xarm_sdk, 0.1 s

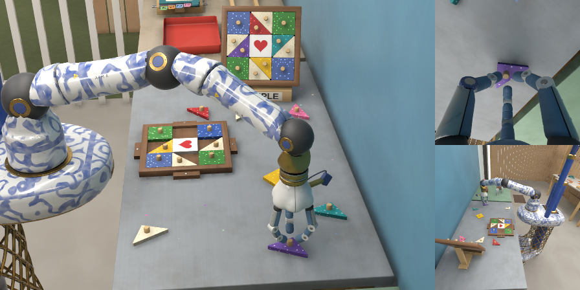R 639 -239 44, 0 0 -100, -4 -100 0, 22, tips 0 -19 147, 17 10 146, -17 10 146. Base. Camera 432 -1361 991, 4 85 -53, 100 -6 -2
arm.set_servo_cartesian([639.3, -238.9, 43.8, -179.9, 0.2, -2.1])
arm.set_gripper_position(134)
arm.move_thumb(0.0, -18.8, 146.5)
arm.move_index(16.8, 9.7, 146.2)
arm.move_middle(-16.7, 9.8, 146.3)
base.move(0.0, 0.0, 0.0)

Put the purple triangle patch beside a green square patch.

arm.set_servo_cartesian([638.1, -237.1, 26.5, -179.9, 0.2, -2.1])
arm.set_gripper_position(86)
arm.move_thumb(0.0, -13.8, 146.5)
arm.move_index(12.8, 7.7, 146.2)
arm.move_middle(-13.7, 7.8, 146.3)
base.move(0.1, 0.0, 0.0)
